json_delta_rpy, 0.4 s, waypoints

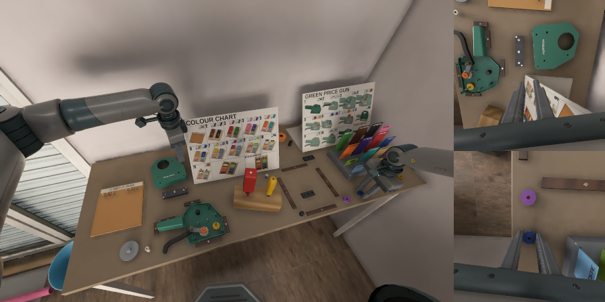R 501 -627 15, 0 0 -100, 99 11 0, 27. L 605 146 200, 0 0 -100, 92 38 0, 18. Base. Camera 134 -7 763, 65 -4 -76, -6 -100 0

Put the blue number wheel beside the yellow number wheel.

{"right": {"position": {"x": -3.6, "y": 15.6, "z": 54.7}, "rotation": {"roll": -0.3, "pitch": -0.1, "yaw": 0.0}, "grip": 0.00}, "left": {"position": {"x": -0.1, "y": 0.2, "z": 0.0}, "rotation": {"roll": 0.2, "pitch": -0.2, "yaw": 0.2}}, "base": {"forward": 0.2, "left": 0.7, "turn_left": 0.0}}
